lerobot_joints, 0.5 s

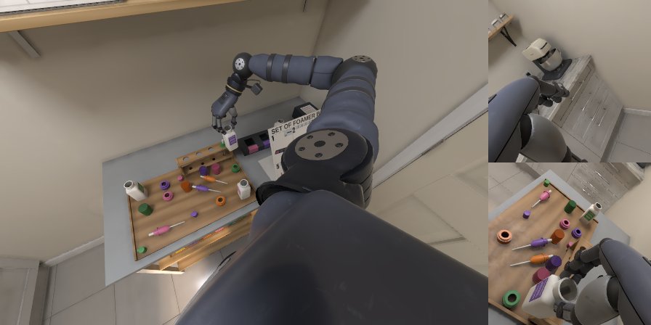R joints 61 86 -67 99 118 -69 -60, 425 -406 255, -8 -3 -100, 38 92 -6, 25, tips 15 25 124, 23 66 126, 6 66 126, -10 43 56, -22 42 51. L joints 46 110 -47 141 43 -56 79, 429 419 386, 32 11 -94, -88 -32 -34, 96, tips 15 12 123, 21 -106 124, 4 -106 125, -13 -107 122, -28 -104 102. Torso joints 853. Base. Head -54 55. Camera 92 -59 703, 34 -46 -82, -81 -59 0
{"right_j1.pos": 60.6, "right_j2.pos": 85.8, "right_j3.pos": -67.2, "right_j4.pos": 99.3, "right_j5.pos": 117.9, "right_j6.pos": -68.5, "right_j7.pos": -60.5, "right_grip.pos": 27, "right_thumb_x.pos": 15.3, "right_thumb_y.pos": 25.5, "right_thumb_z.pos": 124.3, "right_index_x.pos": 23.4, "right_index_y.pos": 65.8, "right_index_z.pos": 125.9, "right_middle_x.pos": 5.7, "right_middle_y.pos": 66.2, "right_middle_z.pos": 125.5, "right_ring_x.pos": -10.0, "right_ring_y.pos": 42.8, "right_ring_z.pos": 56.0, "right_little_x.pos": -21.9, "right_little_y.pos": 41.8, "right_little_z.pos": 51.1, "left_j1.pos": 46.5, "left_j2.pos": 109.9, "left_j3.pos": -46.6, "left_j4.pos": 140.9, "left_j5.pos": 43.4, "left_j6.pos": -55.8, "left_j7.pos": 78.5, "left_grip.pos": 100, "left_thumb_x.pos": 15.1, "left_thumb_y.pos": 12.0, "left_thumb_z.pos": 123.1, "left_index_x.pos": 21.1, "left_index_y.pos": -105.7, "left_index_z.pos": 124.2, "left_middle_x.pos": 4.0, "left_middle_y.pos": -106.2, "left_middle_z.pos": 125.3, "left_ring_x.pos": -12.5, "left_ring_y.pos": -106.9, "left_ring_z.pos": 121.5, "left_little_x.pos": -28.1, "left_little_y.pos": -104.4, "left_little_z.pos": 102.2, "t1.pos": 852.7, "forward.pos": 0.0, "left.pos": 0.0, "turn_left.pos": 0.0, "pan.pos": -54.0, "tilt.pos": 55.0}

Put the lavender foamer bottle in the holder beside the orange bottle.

{"right_j1.pos": 57.9, "right_j2.pos": 89.4, "right_j3.pos": -66.0, "right_j4.pos": 80.2, "right_j5.pos": 123.9, "right_j6.pos": -77.5, "right_j7.pos": -76.5, "right_grip.pos": 11, "right_thumb_x.pos": 15.5, "right_thumb_y.pos": 35.0, "right_thumb_z.pos": 122.3, "right_index_x.pos": 23.4, "right_index_y.pos": 60.6, "right_index_z.pos": 124.4, "right_middle_x.pos": 5.9, "right_middle_y.pos": 60.7, "right_middle_z.pos": 123.1, "right_ring_x.pos": -9.9, "right_ring_y.pos": 42.4, "right_ring_z.pos": 56.0, "right_little_x.pos": -21.3, "right_little_y.pos": 40.9, "right_little_z.pos": 51.6, "left_j1.pos": 46.5, "left_j2.pos": 109.9, "left_j3.pos": -46.6, "left_j4.pos": 140.9, "left_j5.pos": 43.4, "left_j6.pos": -55.9, "left_j7.pos": 78.5, "left_grip.pos": 100, "left_thumb_x.pos": 15.1, "left_thumb_y.pos": 12.0, "left_thumb_z.pos": 123.1, "left_index_x.pos": 21.1, "left_index_y.pos": -105.6, "left_index_z.pos": 124.2, "left_middle_x.pos": 4.0, "left_middle_y.pos": -106.2, "left_middle_z.pos": 125.3, "left_ring_x.pos": -12.6, "left_ring_y.pos": -106.9, "left_ring_z.pos": 121.5, "left_little_x.pos": -28.2, "left_little_y.pos": -104.4, "left_little_z.pos": 102.2, "t1.pos": 852.7, "forward.pos": 0.0, "left.pos": 0.0, "turn_left.pos": 0.0, "pan.pos": -53.9, "tilt.pos": 55.0}
